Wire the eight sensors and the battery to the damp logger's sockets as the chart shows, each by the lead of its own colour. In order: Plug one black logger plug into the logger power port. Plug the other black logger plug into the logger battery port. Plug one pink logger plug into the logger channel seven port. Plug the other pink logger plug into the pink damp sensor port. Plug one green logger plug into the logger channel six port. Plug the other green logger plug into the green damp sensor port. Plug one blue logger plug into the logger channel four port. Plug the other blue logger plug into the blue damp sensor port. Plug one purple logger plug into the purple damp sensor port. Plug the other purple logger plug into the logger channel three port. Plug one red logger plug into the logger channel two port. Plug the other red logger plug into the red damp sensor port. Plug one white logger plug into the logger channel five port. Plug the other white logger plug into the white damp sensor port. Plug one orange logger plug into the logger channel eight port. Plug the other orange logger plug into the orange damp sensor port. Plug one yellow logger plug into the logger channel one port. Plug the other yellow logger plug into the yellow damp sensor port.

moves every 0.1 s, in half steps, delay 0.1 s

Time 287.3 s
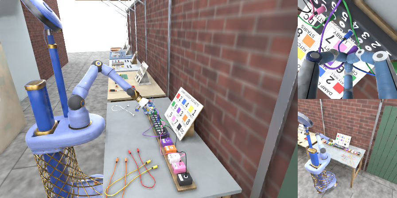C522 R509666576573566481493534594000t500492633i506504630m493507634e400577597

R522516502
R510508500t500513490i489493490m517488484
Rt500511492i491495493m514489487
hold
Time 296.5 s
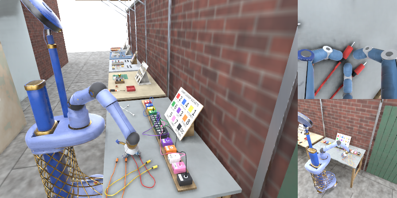C522 R466694487485583554573473562024t500482630i518510633m483512632e429582481

R499522506t500503502i495497499m503496500
R501522506
Rt500503502i495497500m502495500
Rt500503502i496498500m502495500
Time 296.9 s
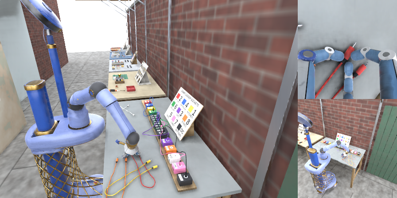C522 R465694486485583553574474562016t500484631i514508632m487511632e429582482

Rt500503502i500500501m502496501
Rt500498501m502496501
Rm503496500
Rm503496500
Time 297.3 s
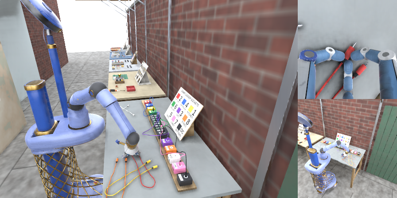C522 R465694487484583554574474562012t500485631i514508632m491507632e429582482

R503516507m503496500
R501510506t500500502i499500500m500499500
R501500506t500503500i495498498m503497497
R501486506
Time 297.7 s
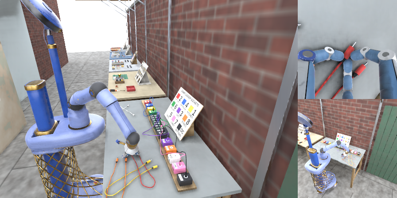C522 R466694487484583554574473562010t500484632i513507632m492505632e429582482

R501466504t500503499i496497498m504497497
R500452500t500504499i497498498
R500456500t500504498i497498498m505497497
R500468500t500505498i496498498m506496496
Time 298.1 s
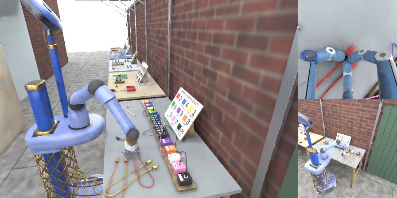C522 R466685488485582555573472562005t500487632i509505630m493505632e426576483

R500484500i496497498m507495495
Rt500505497i495497497m508494494
R500500500
Ri496498498
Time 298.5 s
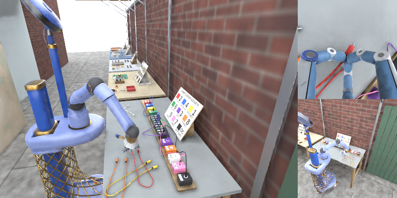C522 R466683488485582555573472562003t500488631i507503629m494505632e426575483

R500496498t500505498
R503486493499498496500
R509468487498496491500
R515442476495492483500t500507496i494498496m510492492
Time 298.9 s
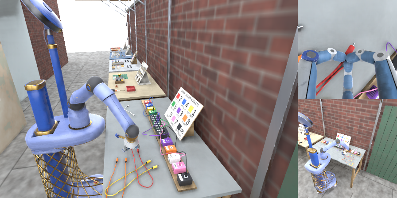C522 R467680486487583554571470563002t500488632i507502630m494506633e424573484

R523416464492490476500t500508495i492497494m512491490
R529394453489486471500t500509495i491496494m513490489
R533380447488484469500
R531376447486482467500t500510493i490496492m515489486
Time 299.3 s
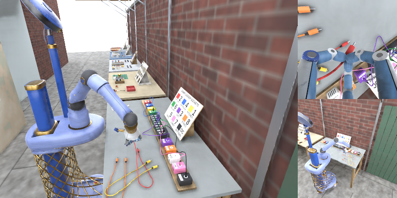C522 R473658476500588547558462572001t500489632i506502630m494506633e416563487

R530374449484482466500t500512492i488495491m517488485
R528372450484482468500i488495490m518488483
R526368452482482468500t500513491i487494490m518487483
R520370457481482470500i486494489m519486482
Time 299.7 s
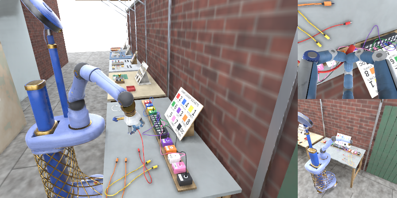C522 R480630465516592536537460584001t500490632i506502630m494506634e407555491

R516368460479480472500
R511366463477480471500
R509362465475482469500
R504364470472482468500t500514490
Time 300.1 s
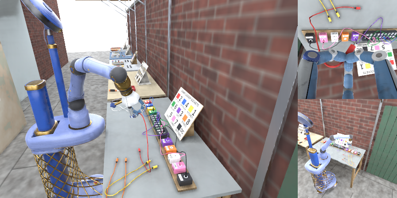C522 R483601456532592524516470594000t500489633i506501630m495506635e402550494

R503364474468482465500
R502366478462484462500
R502370480461484462500
R501374484459486461500
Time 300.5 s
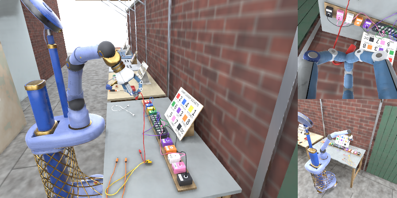C522 R484571451553584505498495600000t500490633i506502630m495507635e395545500

R503376486455488461500
R502376490453490460500i485493488m519485480
R502374492454490463500
R498378500460492466500
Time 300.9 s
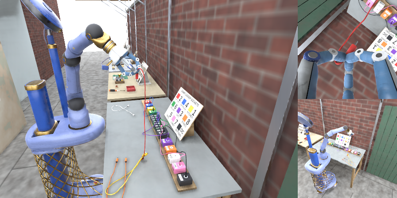C522 R485544448575565486493530595000t500490633i506502630m495507635e388541508

R494380511464496467500
R485394534474498475500
R476414552485498483500
R475442558495498493500
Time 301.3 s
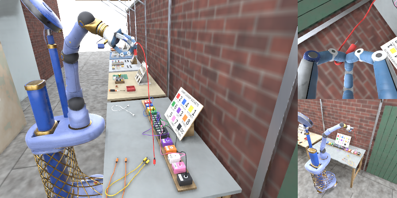C522 R482520454586546477497549587000t500490633i506501630m495507635e383538517

R475464558502498500500t500511493i489496492m515488485
R479482545506500503500
R486490530t500512491i487495490m517486483
R493496515t500511492i488495491m516487484
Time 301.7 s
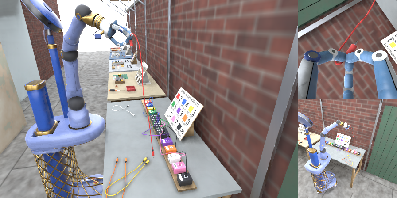C522 R478515464585547477497548588000t500490633i506502630m495507635e380537523

R497500504502498500500t500510493i489496493m515488486
hold
R500500498
Ri489496492
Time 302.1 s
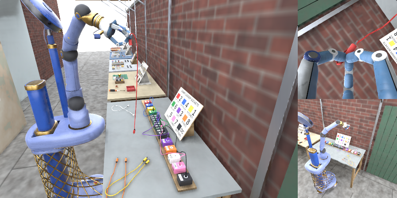C522 R477515464586547479496547588000t500490633i506502631m495507635e380537523

hold
hold
hold
hold
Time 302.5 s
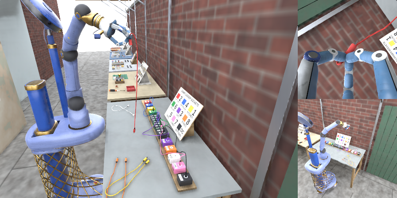C522 R477515464586547479496547588000t500490633i506502631m495507635e380537523

hold
hold
hold
hold
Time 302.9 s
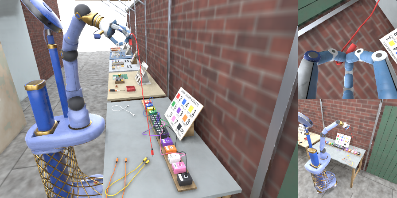C522 R477515464586547479496547588000t500490633i506502631m495507635e380537523

hold
hold
hold
hold
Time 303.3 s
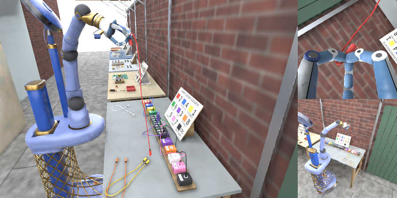C522 R477515464586547479496547588000t500490633i506502631m495507635e380537523

hold
hold
hold
hold
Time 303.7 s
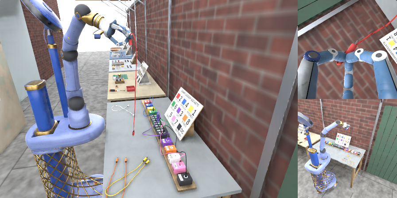C522 R477515464586547479496547588000t500490633i506502631m495507635e380537523

hold
hold
hold
hold
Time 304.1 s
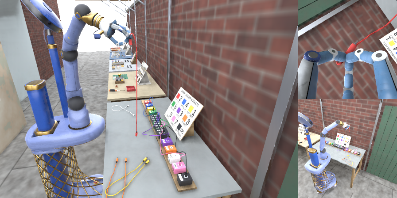C522 R477515464586547479496547588000t500490633i506502631m495507635e380537523

hold
hold
hold
hold
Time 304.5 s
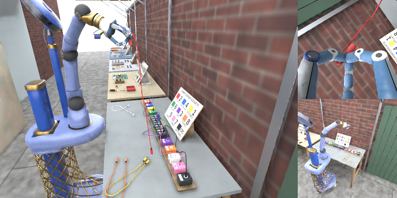C522 R477515464586547479496547588000t500490633i506502631m495507635e380537523

hold
hold
hold
hold
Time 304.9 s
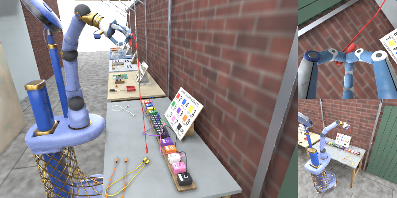C522 R477515464586547479496547588000t500490633i506502631m495507635e380537523

hold
hold
hold
hold
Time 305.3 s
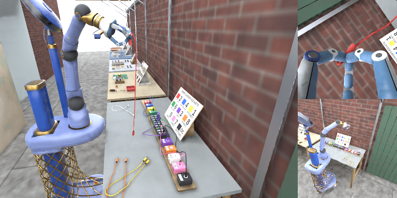C522 R477515464586547479496547588000t500490633i506502631m495507635e380537523

hold
hold
hold
hold
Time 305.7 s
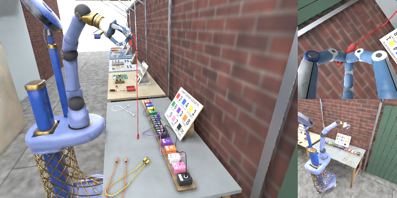C522 R477515464586547479496547588000t500490633i506502631m495507635e380537523

hold
hold
hold
hold
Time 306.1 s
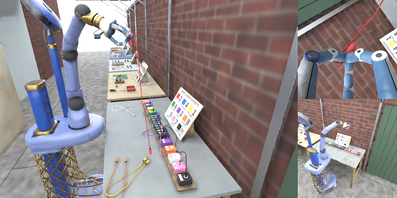C522 R477515464586547479496547588000t500490633i506502631m495507635e380537523

hold
hold
hold
hold
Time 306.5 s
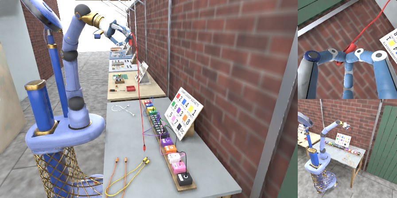C522 R477515464586547479496547588000t500490633i506502631m495507635e380537523

hold
hold
hold
hold
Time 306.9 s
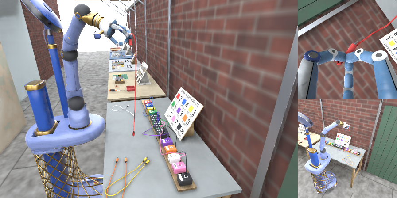C522 R477515464586547479496547588000t500490633i506502631m495507635e380537523

hold
hold
hold
hold
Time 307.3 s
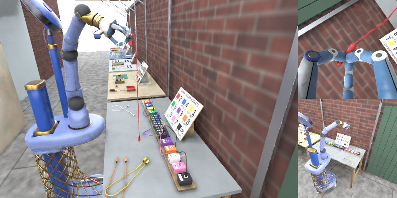C522 R477515464586547479496547588000t500490633i506502631m495507635e380537523

hold
hold
hold
hold
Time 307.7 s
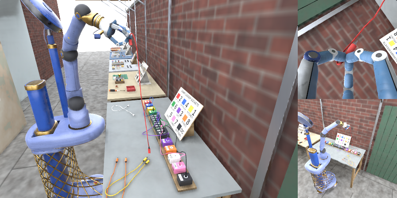C522 R477515464586547479496547588000t500490633i506502631m495507635e380537523

hold
hold
hold
hold
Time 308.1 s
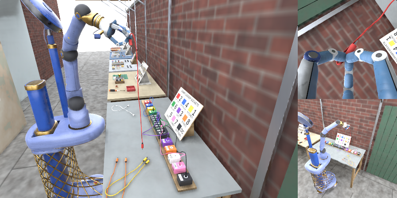C522 R477515464586547479496547588000t500490633i506502631m495507635e380537523

hold
hold
hold
hold
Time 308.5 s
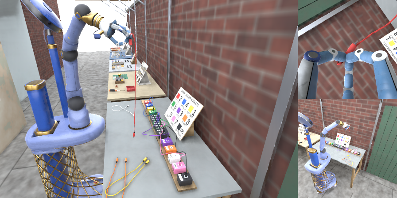C522 R477515464586547479496547588000t500490633i506502631m495507635e380537523

hold
hold
hold
hold
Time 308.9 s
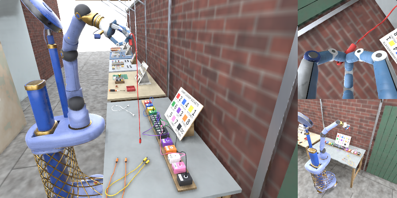C522 R477515464586547479496547588000t500490633i506502631m495507635e380537523

hold
hold
hold
hold
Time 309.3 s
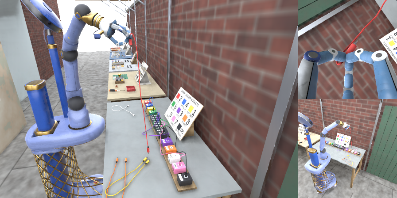C522 R477515464586547479496547588000t500490633i506502631m495507635e380537523

hold
hold
hold
hold
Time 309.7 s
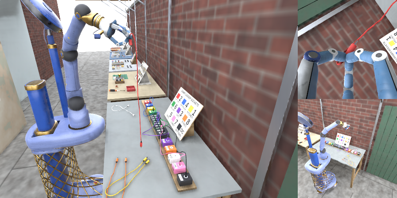C522 R477515464586547479496547588000t500490633i506502631m495507635e380537523

hold
hold
hold
hold
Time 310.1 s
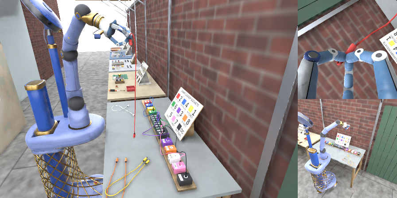C522 R477515464586547479496547588000t500490633i506502631m495507635e380537523

hold
hold
hold
hold
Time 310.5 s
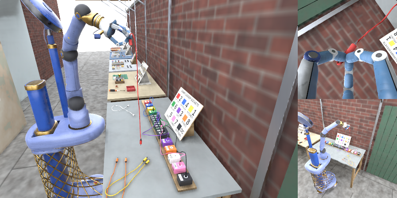C522 R477515464586547479496547588000t500490633i506502631m495507635e380537523

hold
hold
hold
hold
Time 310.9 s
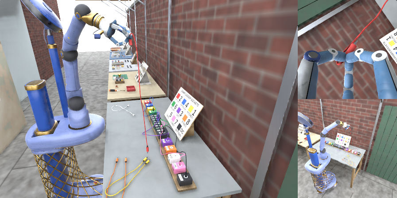C522 R477515464586547479496547588000t500490633i506502631m495507635e380537523

hold
hold
hold
hold
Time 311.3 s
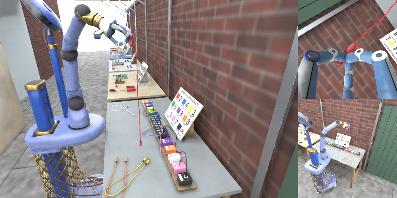C522 R477515464586547479496547588000t500490633i506502631m495507635e380537523

hold
hold
hold
hold
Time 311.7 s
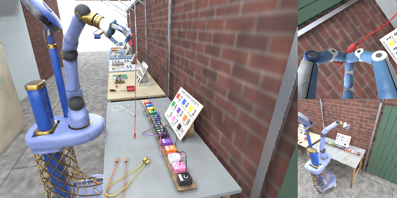C522 R477515464586547479496547588000t500490633i506502631m495507635e380537523

hold
hold
hold
hold
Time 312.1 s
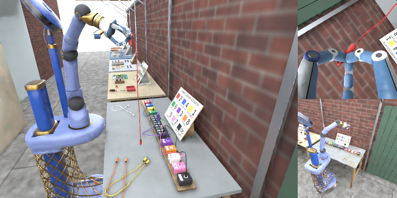C522 R477515464586547479496547588000t500490633i506502631m495507635e380537523

hold
hold
hold
hold
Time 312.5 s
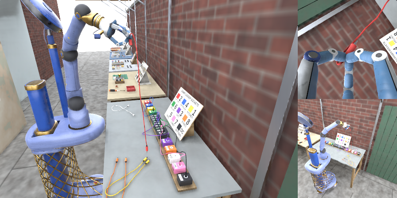C522 R477515464586547479496547588000t500490633i506502631m495507635e380537523

hold
hold
hold
hold
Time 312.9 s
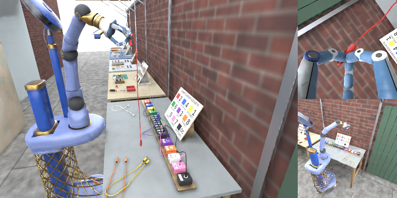C522 R477515464586547479496547588000t500490633i506502631m495507635e380537523

hold
hold
hold
hold
